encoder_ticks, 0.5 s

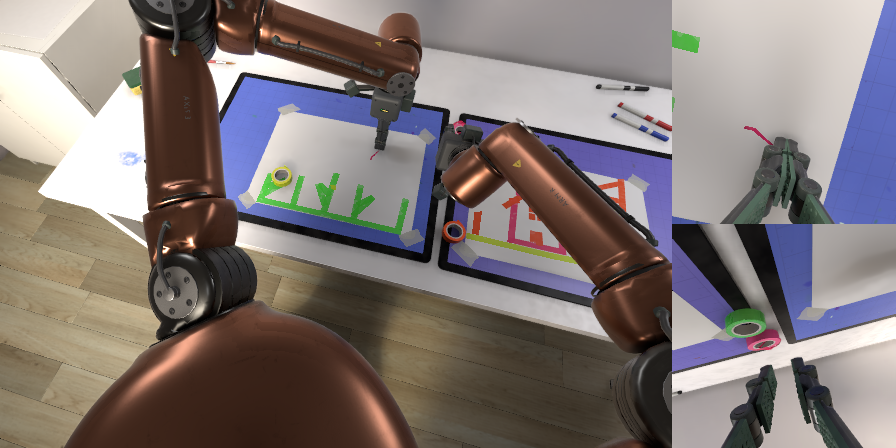R joints 125 14 -94 67 -116 33 -118, 734 348 833, 61 59 -53, -70 72 0, 21. L joints 131 95 -121 112 106 -73 -14, 607 459 765, 0 0 -100, 74 67 0, 0. Torso joints 147. Camera 234 53 1414, 22 37 -90, 86 -51 0
3475,2210,974,2808,730,2427,707,21,3540,3131,674,3319,3259,1218,1892,0,147

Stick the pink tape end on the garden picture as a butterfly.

3475,2210,974,2808,730,2427,707,21,3553,3135,687,3320,3268,1193,1895,0,147
